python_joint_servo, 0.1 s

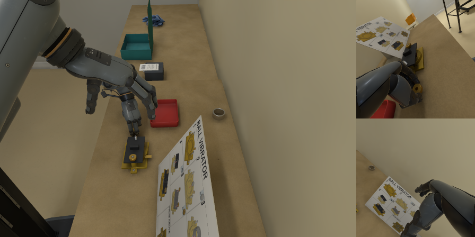R joints 75 73 -30 112 -101 101 -129, 483 -148 473, 0 0 -100, 100 0 0, 96, tips 17 -13 122, 29 106 123, 6 107 125, -18 107 121. L joints 5 68 -32 116 85 -48 -46, 438 245 19, 0 -1 -100, -33 94 0, 20, tips 16 -28 123, 25 -66 124, 6 -64 124, -14 -43 56. Torso joints 753. Base. Camera 553 -529 778, 9 73 -68, 99 -12 -1
right.servo_j([1.303, 1.280, -0.530, 1.958, -1.758, 1.757, -2.253])
right.gripper.move(0.096)
right.move_thumb(0.017, -0.013, 0.122)
right.move_index(0.029, 0.106, 0.123)
right.move_middle(0.006, 0.107, 0.125)
right.move_ring(-0.018, 0.107, 0.121)
left.servo_j([0.091, 1.192, -0.554, 2.017, 1.486, -0.846, -0.797])
left.gripper.move(0.020)
left.move_thumb(0.016, -0.028, 0.123)
left.move_index(0.025, -0.066, 0.124)
left.move_middle(0.006, -0.064, 0.124)
left.move_ring(-0.014, -0.043, 0.056)
torso.move(0.753)
base.move(0.000, 0.000, 0.000)

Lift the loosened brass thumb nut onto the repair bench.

right.servo_j([1.304, 1.279, -0.531, 1.957, -1.759, 1.757, -2.254])
left.servo_j([0.092, 1.190, -0.556, 2.015, 1.482, -0.846, -0.795])
left.gripper.move(0.005)
left.move_thumb(0.018, -0.042, 0.119)
left.move_index(0.024, -0.058, 0.122)
left.move_middle(0.006, -0.059, 0.122)
left.move_ring(-0.013, -0.043, 0.056)
